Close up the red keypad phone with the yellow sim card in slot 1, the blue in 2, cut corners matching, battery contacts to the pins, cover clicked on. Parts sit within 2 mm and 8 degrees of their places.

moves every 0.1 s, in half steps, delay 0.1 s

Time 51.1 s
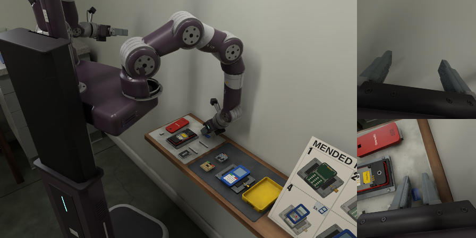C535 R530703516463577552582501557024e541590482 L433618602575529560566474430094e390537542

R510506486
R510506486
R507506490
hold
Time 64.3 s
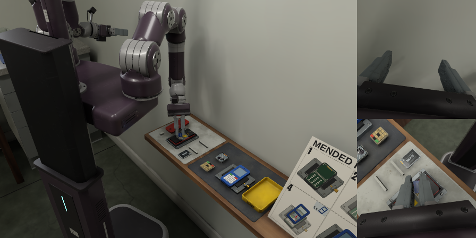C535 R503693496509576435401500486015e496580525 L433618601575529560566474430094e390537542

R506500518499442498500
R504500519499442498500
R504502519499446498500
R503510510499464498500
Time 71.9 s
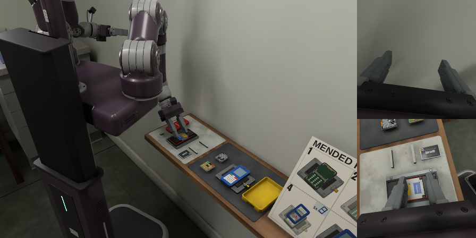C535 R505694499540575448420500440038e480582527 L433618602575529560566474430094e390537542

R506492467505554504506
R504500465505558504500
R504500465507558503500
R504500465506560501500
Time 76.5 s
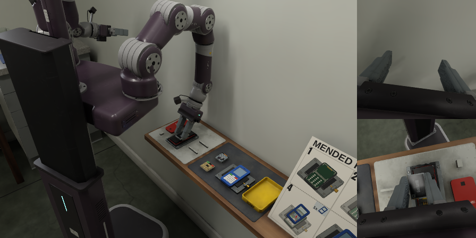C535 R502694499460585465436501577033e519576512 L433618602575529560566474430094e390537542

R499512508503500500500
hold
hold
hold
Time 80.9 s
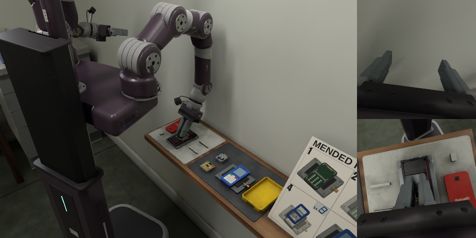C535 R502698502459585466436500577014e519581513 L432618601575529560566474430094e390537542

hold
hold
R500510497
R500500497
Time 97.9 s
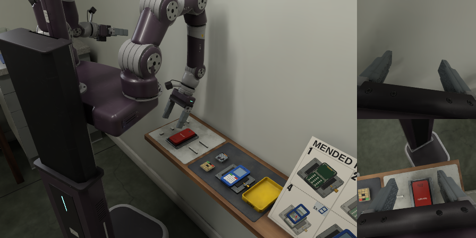C535 R494676495459585466436500577080e512558508 L433618601575529560566474430094e390537542

hold
hold
hold
hold
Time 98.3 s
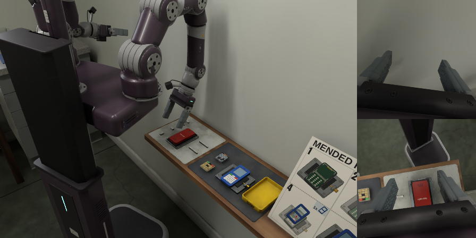C535 R494676495459584466436500577080e512558508 L433618601575529560566474430094e390537542

done
